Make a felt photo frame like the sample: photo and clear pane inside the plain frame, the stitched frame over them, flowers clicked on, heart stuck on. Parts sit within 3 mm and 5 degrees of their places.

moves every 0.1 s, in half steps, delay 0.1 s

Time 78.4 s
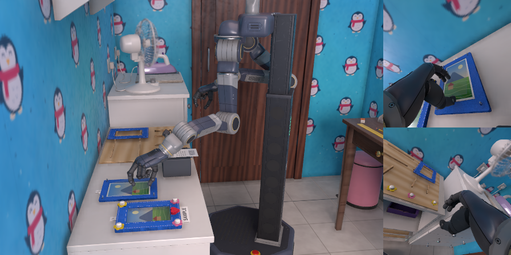C519 R513625706475597504404475516030t515524624i524570626m506569625r490540566l479539560e626597718 L455650540476597490590526536046t515485624i524423626m506423625r490460566l478461559e537618613

L517500503
L517498503
L514498503t500499500
L510498502
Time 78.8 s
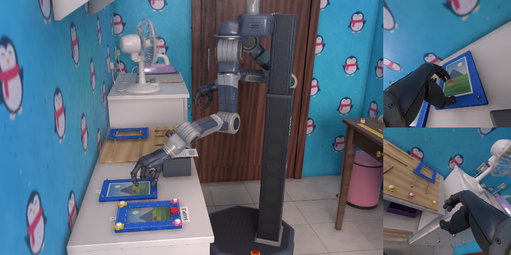C519 R513625707475597504404475516030t515524624i524570626m506569625r490540566l479539560e626597718 L457650540476597490589526536046t515485624i524423626m506423625r490460566l478461559e538618615

L503498500t500499500
L489496500
L473498498e486498488
R501500501 L468502498
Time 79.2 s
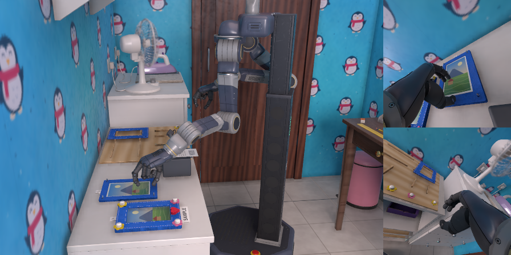C519 R513625707475597504405475516030t515524624i524570626m506569625r490540566l479539560e626597718 L455650540476597490589526536045t515484624i524423626m506423625r490460566l478461559e537618614

L472504499
L486504500
L497504500
hold
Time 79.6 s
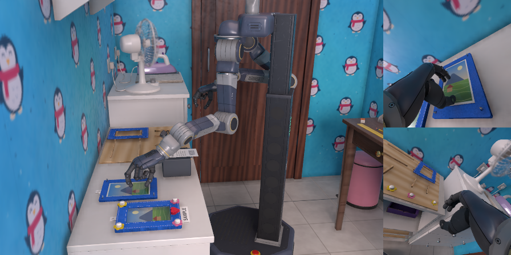C519 R513625707475597504404475516030t515524624i524570626m506569625r490540566l479539560e626597718 L451651540476597490590526536045t515484624i524423626m506423625r490460566l478461559e535618612

hold
L506502503
L508502506
L507502504
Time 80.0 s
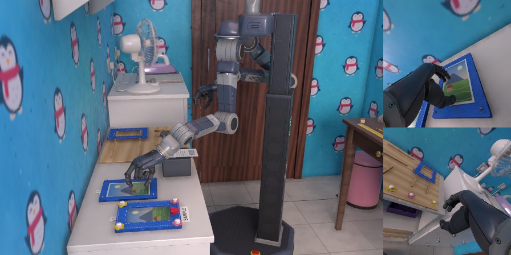C519 R513625707475597504404475516030t515524624i524570626m506569625r490540566l479539560e626597718 L452651540476597490590526536044t515482624i524423626m506423625r490460566l478461559e536618612

hold
Lt500503501
hold
L501498501t500504501
L501484501
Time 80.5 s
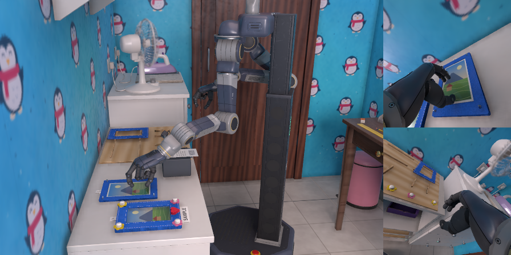C519 R513625707475597504405475516030t515524624i524570626m506569625r490540566l479539560e626597718 L452651540476597490590526536043t515481625i524423626m506423625r490460566l478461559e536618613

L500468508500502500500
L492452535499508499500t500500499
L485448566499514499500
L482462591497522497500
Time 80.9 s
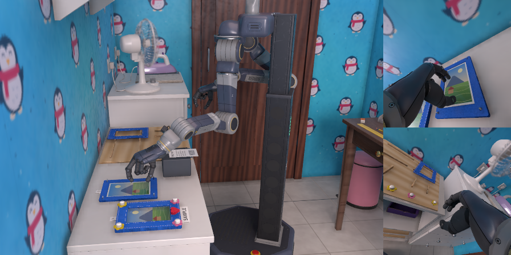C519 R513625706475597504404475516030t515524624i524570626m506569625r490540566l479539560e626597718 L451643548476597491592525531046t515484624i524423626m506423625r490460566l478461559e536618614

L479480606497528497500
L476492611499532496500
L476496611497536494500
L476498611497540494500
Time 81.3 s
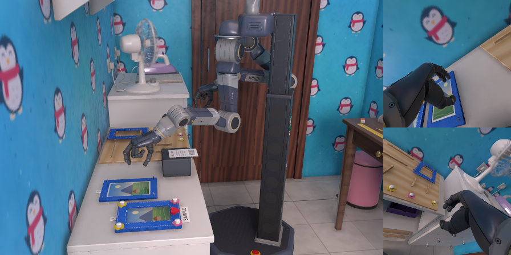C519 R513625707475597504404475516030t515524624i524570626m506569625r490540566l479539560e626597718 L446640568478597493597523512046t515484624i524423626m506423625r490460566l478461559e539619620

L476498611497540494500
L476498611497542494500
L476498611497544494500
L474498610497546494500
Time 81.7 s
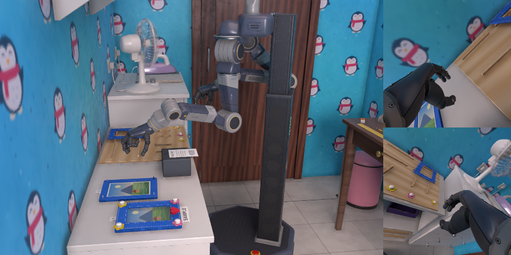C519 R513625707475597504405475516030t515524624i524570626m506569625r490540566l479539560e626597718 L440640596481598498596518476046t515484624i524423626m506423625r490460566l478461559e539619620

L476498611497546494500
L476498611497548494500e470496462
L476498611496548493500
L477498607496546493500
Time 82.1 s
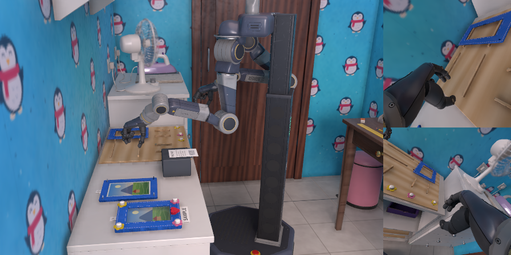C519 R513625707475597504404475516030t515524624i524570626m506569625r490540566l479539560e626597718 L435640620486599500582511444046t515484624i524423626m506423625r490460566l478461559e533618613

L476496611499546493500
L476496611499546493500
L476498611497546494500
L476498611497544494500
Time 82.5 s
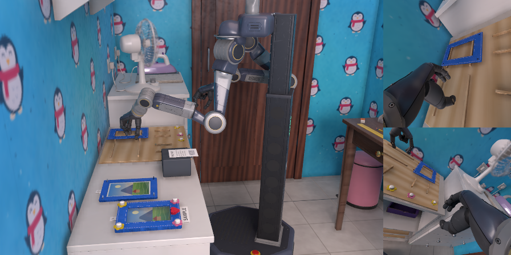C519 R513625707475597504404475516030t515524624i524570626m506569625r490540566l479539560e626597718 L430639642492600502561506421046t515484624i524423626m506423625r490460566l478461559e517613606

L476496611499540496500
L476496611499538496500
L476496611499536496500
L476498611499534496500
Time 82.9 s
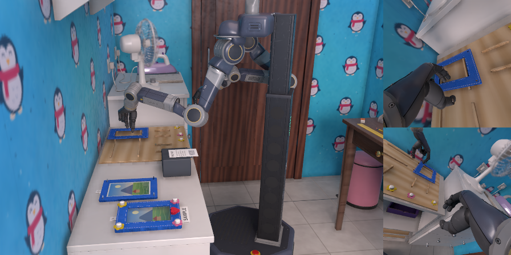C519 R513625707475597504404475516030t515524624i524570626m506569625r490540566l479539560e626597718 L425639666497600501534502406046t515484624i524423626m506423625r490460566l478461559e497604609

L476500611500530497500e419444552
L477508604499526499500
L481516590499520499500
L488524558500510500500
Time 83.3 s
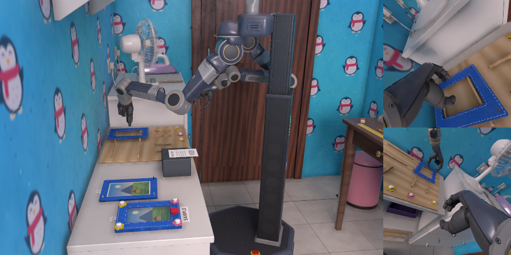C519 R513625707475597504405475516030t515524624i524570626m506569625r490540566l479539560e626597718 L420641689500600499513499401046t515484624i524423626m506423625r490460566l478461559e482592622

L495526524501504501500
L500518506
hold
hold
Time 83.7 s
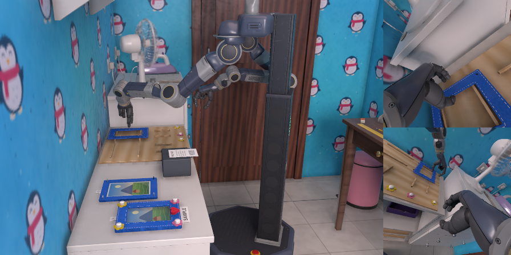C519 R513625707475597504405475516030t515524624i524570626m506569625r490540566l479539560e626597718 L418645695500600499509499400046t515484624i524423626m506423625r490460566l478461559e481591626

hold
L500514497
L497530494501498501500t500496500i500505500m500504500
L499532496t500495500m500505500
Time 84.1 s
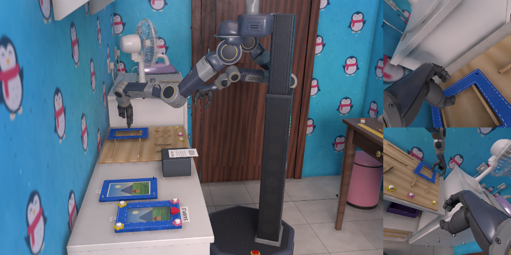C519 R513625707475597504404475516030t515524624i524570626m506569625r490540566l479539560e626597718 L418648694500600500510500400045t515484624i524423626m506423625r490460566l478461559e482592626

L500524497i500505500m500505500
L501512499t500496500i500505500m500505500
Lt500497500i500505500m500505500
L503500500t500497500i500506500m500505500
